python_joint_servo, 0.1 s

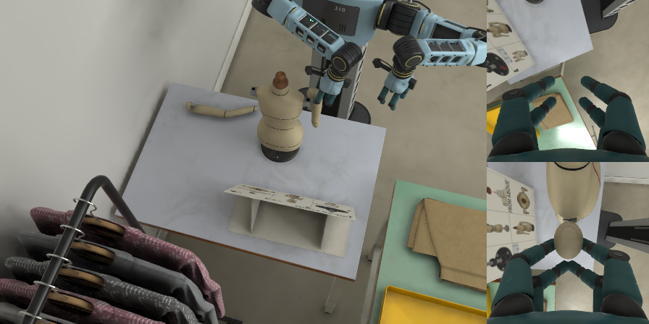R joints 127 -15 -107 65 -54 96 60, 409 91 1122, 5 -24 -97, -98 -21 0, 24, tips 18 -20 130, 19 21 130, -19 6 126, -19 -4 126. L joints 127 75 -94 120 -65 112 -145, 353 300 1161, 0 0 -100, -97 26 0, 36, tips 19 26 131, 19 -26 131, -19 -26 131, -19 26 131. Torso joints 713. Base. Camera 1338 342 2531, -39 -24 -89, -42 90 -6
right.servo_j([2.214, -0.255, -1.868, 1.141, -0.935, 1.682, 1.049])
right.gripper.move(0.024)
right.move_thumb(0.018, -0.020, 0.130)
right.move_index(0.019, 0.021, 0.130)
right.move_middle(-0.019, 0.006, 0.126)
right.move_ring(-0.019, -0.004, 0.126)
left.servo_j([2.216, 1.300, -1.647, 2.092, -1.133, 1.952, -2.533])
left.gripper.move(0.036)
left.move_thumb(0.019, 0.026, 0.131)
left.move_index(0.019, -0.026, 0.131)
left.move_middle(-0.019, -0.026, 0.131)
left.move_ring(-0.019, 0.026, 0.131)
torso.move(0.713)
base.move(0.000, 0.000, 0.000)

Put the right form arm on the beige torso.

right.servo_j([2.212, -0.227, -1.868, 1.188, -0.935, 1.651, 1.074])
right.gripper.move(0.010)
right.move_thumb(0.018, 0.005, 0.118)
right.move_index(0.019, -0.018, 0.108)
right.move_middle(-0.019, -0.016, 0.112)
right.move_ring(-0.019, 0.015, 0.112)
left.servo_j([2.216, 1.300, -1.647, 2.092, -1.133, 1.951, -2.532])
left.move_thumb(0.019, 0.027, 0.131)
left.move_index(0.019, -0.027, 0.131)
